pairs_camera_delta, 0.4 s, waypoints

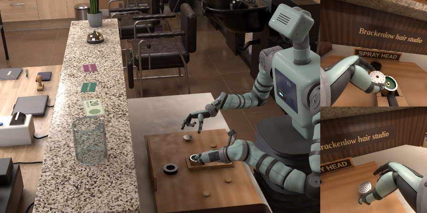R 138 102 2061, -37 85 -39, -88 -19 43, 47, tips 13 -2 105, 13 79 106, 5 36 62. L 159 202 1806, -29 19 94, 93 -19 33, 24, tips 12 -13 104, 12 -61 105, 5 -38 54. Camera 1853, -3 -89 -45

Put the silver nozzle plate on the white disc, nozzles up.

R: position x=-12 y=+29 z=-6 grip=-6 thumb thumb_x=+0 thumb_y=+5 thumb_z=+0 index index_x=+0 index_y=-3 index_z=+0 middle middle_x=+0 middle_y=+0 middle_z=+0 | L: position x=-12 y=-9 z=+40 grip=-16 thumb thumb_x=+1 thumb_y=-8 thumb_z=-1 index index_x=+2 index_y=+7 index_z=-1 middle middle_x=+0 middle_y=+0 middle_z=+0
